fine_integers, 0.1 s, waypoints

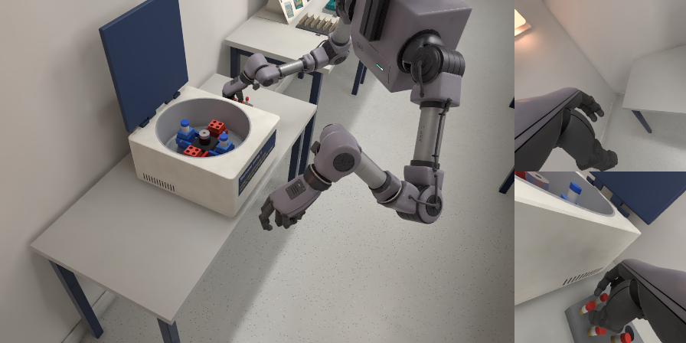R 392 -437 101, 0 0 -100, 97 -25 0, 13, tips 15 27 124, 22 66 125, 5 44 74, -11 40 66, -27 37 59. L 504 400 401, 0 1 -100, -100 0 0, 62, tips 15 -8 125, 24 -85 125, 5 -85 126, -11 -40 66, -27 -38 59. Base. Camera 785 957 1183, -25 -66 -71, -95 31 4
39181,-43687,10119,-24863,-19162,60,1270,1526,2735,12448,2220,6642,12524,500,4369,7429,-1128,3985,6606,-2696,3723,5948,50405,40008,40061,-22188,22161,70,6155,1535,-841,12470,2395,-8494,12549,500,-8498,12563,-1127,-3978,6621,-2704,-3760,5931,0,0,0

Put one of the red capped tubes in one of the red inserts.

39111,-43528,8408,-24866,-19153,47,558,1526,3235,12448,2220,6242,12524,500,4365,7370,-1129,3986,6669,-2715,3712,5948,50379,40007,40074,-22281,22073,69,6221,1545,-826,12468,2421,-8516,12547,500,-8514,12566,-1151,-3980,6555,-2726,-3767,5903,-7,-47,6
